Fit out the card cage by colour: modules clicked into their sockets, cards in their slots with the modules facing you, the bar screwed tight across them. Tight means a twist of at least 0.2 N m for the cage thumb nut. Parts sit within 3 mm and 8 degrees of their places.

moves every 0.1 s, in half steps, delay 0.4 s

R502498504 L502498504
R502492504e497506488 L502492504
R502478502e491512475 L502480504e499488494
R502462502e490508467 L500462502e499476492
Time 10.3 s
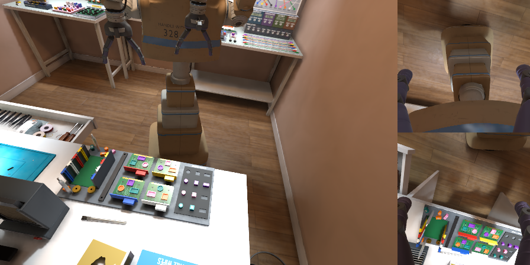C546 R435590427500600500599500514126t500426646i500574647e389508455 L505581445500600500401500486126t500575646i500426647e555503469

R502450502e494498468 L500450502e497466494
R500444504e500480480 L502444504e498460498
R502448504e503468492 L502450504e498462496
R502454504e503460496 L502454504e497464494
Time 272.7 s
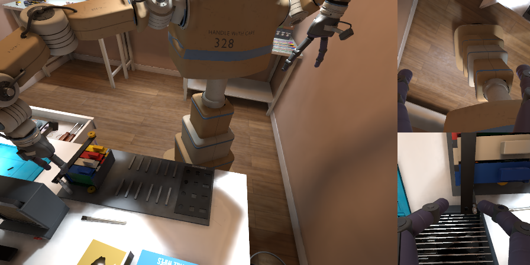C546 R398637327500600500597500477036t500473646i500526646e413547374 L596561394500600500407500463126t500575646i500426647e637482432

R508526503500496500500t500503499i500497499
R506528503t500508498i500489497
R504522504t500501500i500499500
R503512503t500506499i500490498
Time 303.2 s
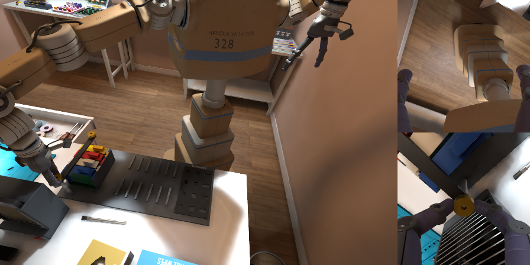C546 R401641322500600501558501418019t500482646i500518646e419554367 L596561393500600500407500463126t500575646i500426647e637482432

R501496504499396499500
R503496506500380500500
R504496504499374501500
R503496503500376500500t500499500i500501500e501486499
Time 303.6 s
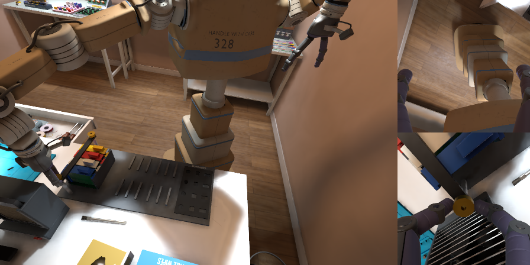C546 R401640322500600501570501428024t500480646i500520646e420554367 L596561394500600500407500463126t500575646i500426647e637482432

R501496504500384500500
R501494504500424500500t500499500
R501496504500470500500
R501496504i500501500
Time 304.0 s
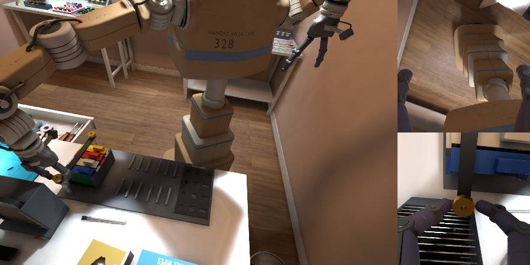C546 R401641322500600501599500489029t500477646i500522646e419552368 L596561394500600500407500463126t500575646i500426647e636482432

hold
hold
R501496504500502500500t500505500i500496500
R501496504500506500500
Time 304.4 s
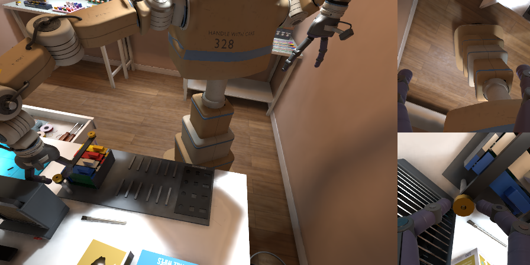C546 R401640322500600501585500553031t500476646i500523646e418550367 L596561393500600500407500463126t500575646i500426647e636482432

R501496504500510500500t500505500
R504496504499514501500t500505500i500496500
R504496504499520501500t500501500i500501500
R503496506500532500500t500506498i500492498
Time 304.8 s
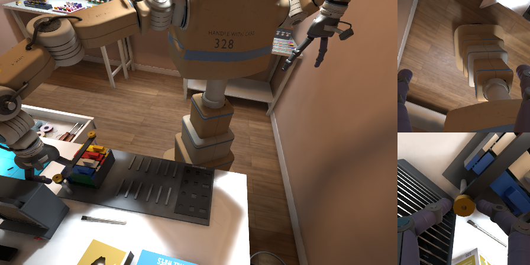C546 R401640322500600501585500552028t500478646i500522646e418551367 L596561394500600500407500463126t500575646i500426647e636482432

R501496504500566500500t500513495i500483494
R501496504500602500500t500517492i500477490
R503496506500622500500t500516493
R503496506499626501500t500517493i500477490
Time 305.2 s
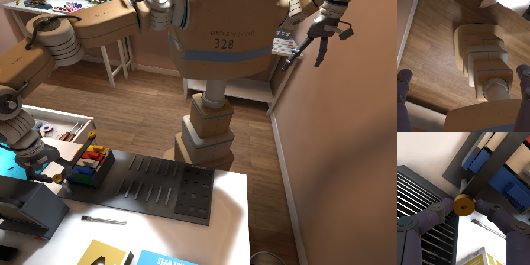C546 R401640321499600500591500542024t500480647i500521646e418550368 L596561394500600500407500463126t500575646i500426647e636482432

R503496506499624501500
R503496506500616500500
R501496504500574500500
R503496503500532500500
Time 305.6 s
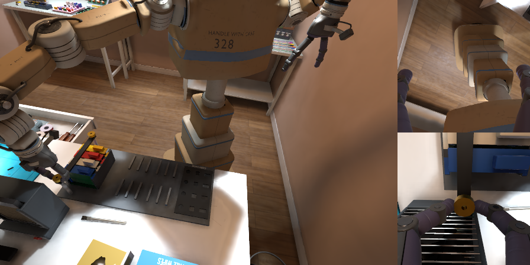C546 R401641322500600501596500471020t500482646i500519646e419552367 L596561393500600500407500463126t500575646i500426647e637482432

hold
hold
hold
hold
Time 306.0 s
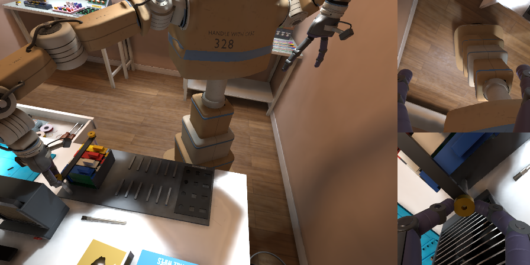C546 R401641322500600501558501419020t500482646i500519646e419553367 L596561393500600500407500463126t500575646i500426647e637482432

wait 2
R503494503
hold
R503496503
hold
R503496503499498501500t500508497i500488496
R503496503499494501500t500501500i500499500
R503496503500484500500t500498500i500502500
R503496503500472500500t500497500i500504500
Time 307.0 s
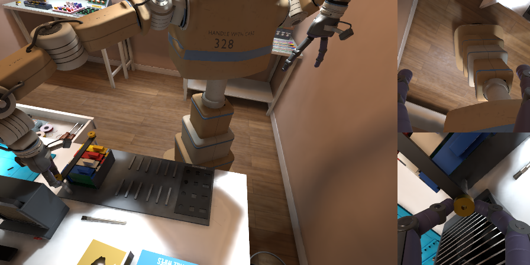C546 R401641321500600501557501418020t500482646i500518646e420553367 L596561394500600500407500463126t500575646i500426647e636482432

R501496504500446500500
R501496504499410499500i500502500
R503496506500386500500t500499500
R503494506500376500500t500498500i500501500
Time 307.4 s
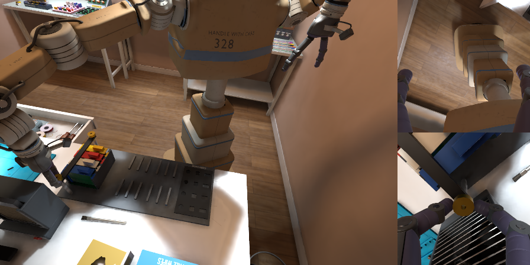C546 R401640321499600501562501421023t500480646i500519646e419553367 L596561394500600500407500463126t500575646i500426647e636482432

R501494504500374500500
R501496504500376500500
R501498504500404500500i500501501
R501496504500448500500
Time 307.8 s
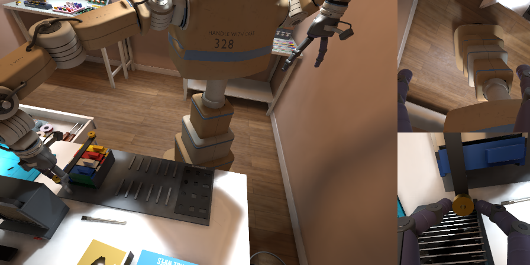C546 R401641321500600501598501479028t500477646i500522646e419552367 L596561394500600500407500463126t500575646i500426647e636482432

hold
hold
hold
hold
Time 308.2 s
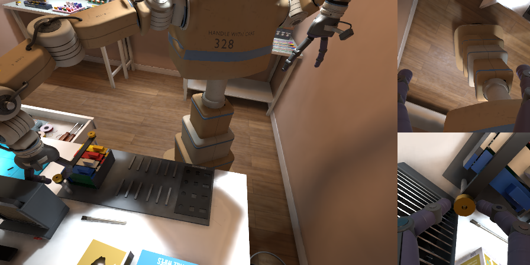C546 R401641321500600501588500548031t500476646i500523646e419551367 L596561393500600500407500463126t500575646i500426647e636482432

R503496506500504500500t500505500i500494500
R503496506500506500500
R501496504500510500500t500505500i500494500
R501496504500514500500t500501500i500498500
R503496503500520500500t500506498i500489496
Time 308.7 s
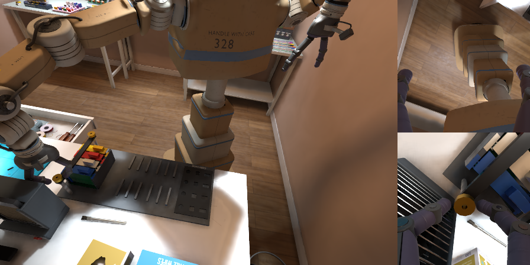C546 R401640321500600501585500553031t500476646i500524647e419551367 L596561394500600500407500463126t500575646i500426647e636482432

R501498504499532501500t500512495i500480492
R501498504499566501500t500517493i500474488
R501496504500602500500
R503496506500622500500
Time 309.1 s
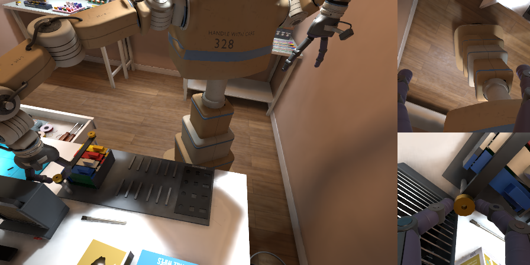C546 R401640321500600501589500546024t500480646i500520648e419551367 L596561394500600500407500463126t500575646i500426647e636482432

R503496506499624501500
R501496507499626501500i500476490
R501496507499616499500
R503496506499576499500
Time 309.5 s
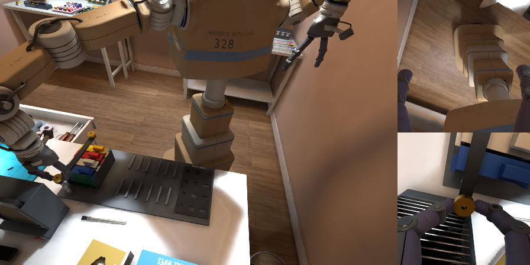C546 R401641321500600501600500494020t500482645i500518646e419552367 L596561394500600500407500463126t500575646i500426647e636482432

R503496506500530500500
hold
hold
R503496506500496500500t500511496i500481493
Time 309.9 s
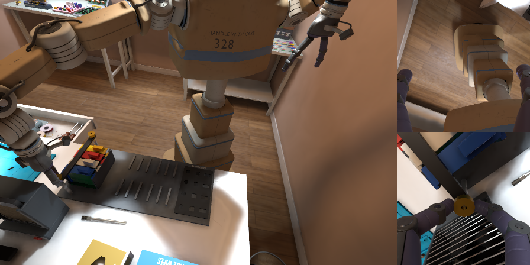C546 R401641322500600500568500427020t500482645i500518646e419553368 L596561394500600500407500463126t500575646i500426647e636482432

R503496506500490500500t500504499i500493498
R503496506500478500500t500499500i500501500
R501496504500462500500t500497500i500503500
R501496504500428500500t500496500i500503500
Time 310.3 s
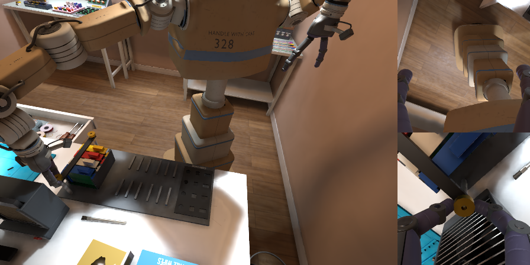C546 R401641322500600500558500418020t500482645i500518646e419554368 L596561393500600500407500463126t500575646i500426647e636482432

R501496504500394500500
R503496503500380500500i500502500
R504496504500374500500t500499500
R503496503500376500500t500499500
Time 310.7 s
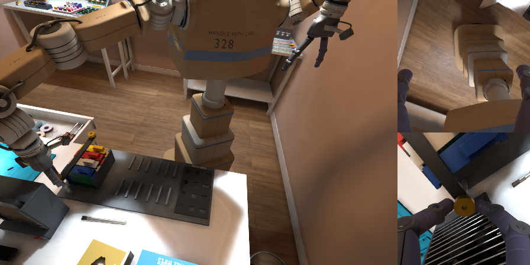C546 R401641322500600501569500428024t500480646i500521647e419553368 L596561394500600500407500463126t500575646i500426647e637482432

R501496504500382500500t500499500
R503496506499426499500t500499500
hold
R501496504500494500500
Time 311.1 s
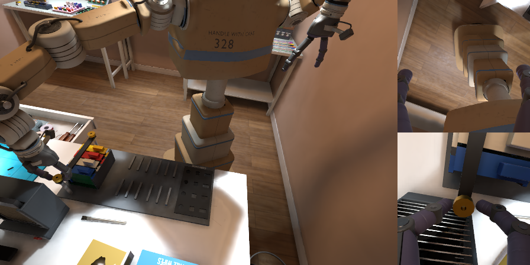C546 R401641322500600501599500512030t500477646i500523647e419552367 L596561393500600500407500463126t500575646i500426647e636482432

hold
hold
R503496503499504501500t500504500i500495500
R501496504499508501500
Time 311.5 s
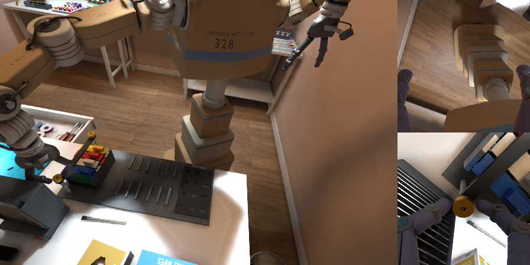C546 R401641322500600501585499553031t500476646i500523647e418551368 L596561394500600500407500463126t500575646i500426647e636482432

R503496506500512500500t500504500i500495500
R503496506500514500500t500504500i500499500
R503496503500520500500t500503499i500494498
R501496504500528500500t500509497i500486495
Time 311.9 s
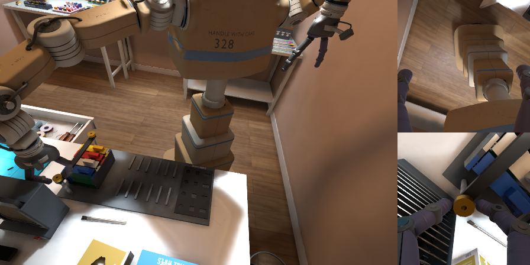C546 R401641321500600500585500552027t500478646i500522647e418551368 L596561393500600500407500463126t500575646i500426647e636482432

R503496503500554500500t500514494i500477490
R503496503499578501500t500515493i500475489
R503496503499592501500t500515494
R501496504500592500500i500476490
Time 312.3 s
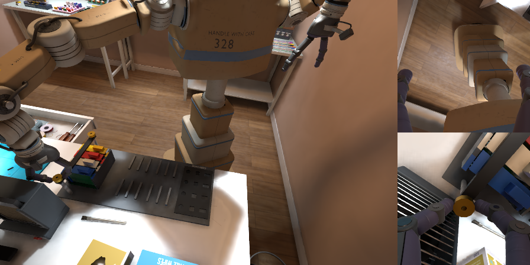C546 R401641322500600501590500544024t500480646i500520647e418551368 L596561393500600500407500463126t500575646i500426647e636482432

R501496504500596500500
R501496504500596500500
R501496504500592500500
R501496504500586500500
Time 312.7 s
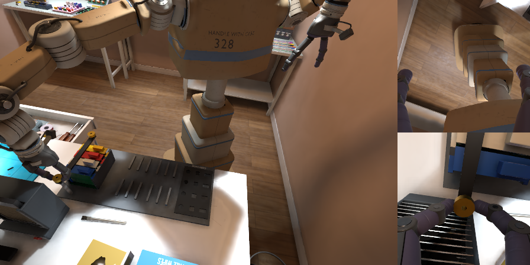C546 R401641322500600501599500488021t500481645i500518646e419552368 L596561394500600500407500463126t500575646i500426647e636482432

R501496504499558501500
hold
R501496504500504500500
hold
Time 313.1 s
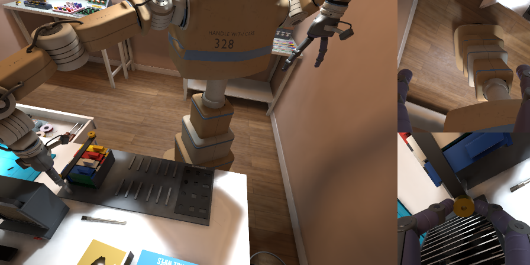C546 R401641321500600501570500429020t500481645i500518646e420554367 L596561394500600500407500463126t500575646i500426647e636482432

hold
R501496504500494500500t500512496i500482493
R501496504500488500500t500504499i500494498
R501496504500478500500t500499500i500501500
